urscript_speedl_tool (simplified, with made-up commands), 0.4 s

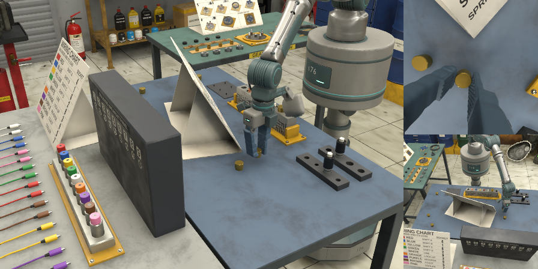R 167 691 1101, 1 100 1, 78 -1 62, 25. Base. Camera 726, -1 50 87, 100 2 0

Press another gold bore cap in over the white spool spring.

speedl(in_tool([0.057, 0.099, -0.090, 0.00, 0.00, 0.08]), a=5)
rq_move(255)
set_base([0.000, 0.000, 0.000])
